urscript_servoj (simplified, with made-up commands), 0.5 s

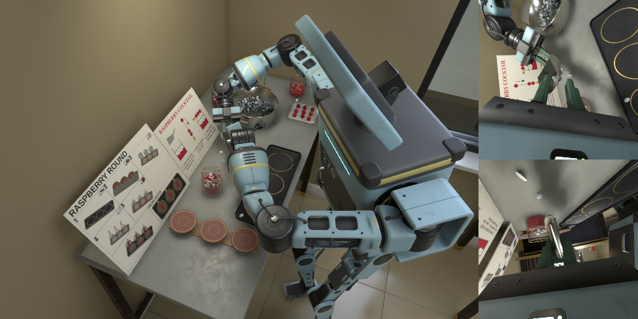R joints 87 89 -101 96 -30 66 74, 344 -403 978, 7 84 -54, -100 9 0, 15. L joints 94 -10 -86 84 84 -48 106, 339 -291 1073, -7 -72 -69, -27 68 -68, 29. Torso joints 498. Base. Camera 542 608 1970, -16 -66 -74, -98 22 1
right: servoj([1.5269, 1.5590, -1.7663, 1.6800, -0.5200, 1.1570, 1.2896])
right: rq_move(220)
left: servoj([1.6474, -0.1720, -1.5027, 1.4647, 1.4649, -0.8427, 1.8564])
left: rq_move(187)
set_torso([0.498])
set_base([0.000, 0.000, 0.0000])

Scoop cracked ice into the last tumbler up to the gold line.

right: servoj([1.5267, 1.5591, -1.7665, 1.6795, -0.5180, 1.1577, 1.2883])
right: rq_move(255)
left: servoj([1.6086, -0.2415, -1.5282, 1.3722, 1.4426, -0.8171, 1.8286])
set_base([0.000, 0.000, 0.0002])
